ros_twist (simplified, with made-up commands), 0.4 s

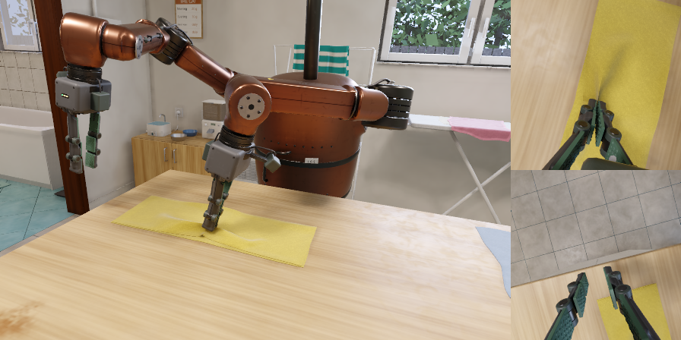R 772 -363 127, 0 -17 -99, -100 0 0, 30. L 751 -56 32, 0 -28 -96, -100 -1 0, 2. Camera 1318 233 366, -89 -31 -33, -34 94 4

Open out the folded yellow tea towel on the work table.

right_twist: {linear: {x: 0.000, y: 0.000, z: 0.000}, angular: {x: 0.00, y: 0.00, z: 0.00}}
right_gripper: {position: 0.030}
left_twist: {linear: {x: -0.034, y: -0.006, z: 0.039}, angular: {x: 0.00, y: 0.00, z: 0.00}}
left_gripper: {position: 0.000}
